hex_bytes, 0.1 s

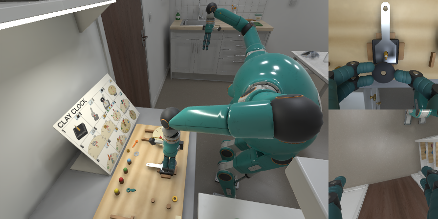R 312 382 1287, 0 100 0, -37 0 -93, 126, tips 0 -75 146, 12 74 147, -12 74 147. L 15 575 399, 0 100 0, 24 0 97, 30, tips 0 25 129, 12 -21 131, -12 -22 131. Base. Camera 645, -2 61 80, 100 3 0

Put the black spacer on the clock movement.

800800800800800800000800800800800800800800800800800800800800800800E0C800800800800800800800800800800800800
